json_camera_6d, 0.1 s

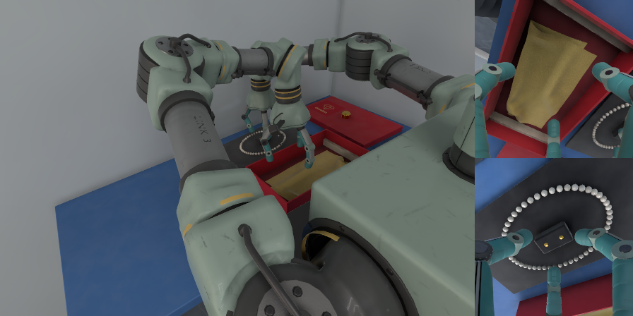R 84 -92 936, 9 80 59, 91 17 -37, 58, tips 0 -37 147, 32 18 147, -32 19 147. L 142 -11 728, 17 83 53, -99 14 9, 100, tips 0 58 147, 50 -29 147, -50 -29 147. Base. Camera 539, -9 -80 -59
{"right": {"position": [0.084, -0.092, 0.936], "rotation": [0.401, -0.569, 0.718, 0.912, 0.170, -0.374], "gripper": 0.058, "thumb": [0.000, -0.037, 0.147], "index": [0.032, 0.018, 0.147], "middle": [-0.032, 0.019, 0.147]}, "left": {"position": [0.142, -0.011, 0.728], "rotation": [0.000, 0.534, -0.845, -0.986, 0.141, 0.089], "gripper": 0.100, "thumb": [0.000, 0.058, 0.147], "index": [0.050, -0.029, 0.147], "middle": [-0.050, -0.029, 0.147]}, "base": [0.000, 0.000, 0.000]}

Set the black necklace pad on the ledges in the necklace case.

{"right": {"position": [0.084, -0.092, 0.936], "rotation": [0.401, -0.570, 0.717, 0.911, 0.169, -0.375], "gripper": 0.058, "thumb": [0.000, -0.037, 0.147], "index": [0.033, 0.019, 0.147], "middle": [-0.032, 0.019, 0.147]}, "left": {"position": [0.099, -0.015, 0.705], "rotation": [-0.227, 0.550, -0.804, -0.962, 0.001, 0.272], "gripper": 0.100, "thumb": [0.000, 0.058, 0.147], "index": [0.051, -0.029, 0.147], "middle": [-0.050, -0.029, 0.147]}, "base": [0.000, 0.000, 0.000]}
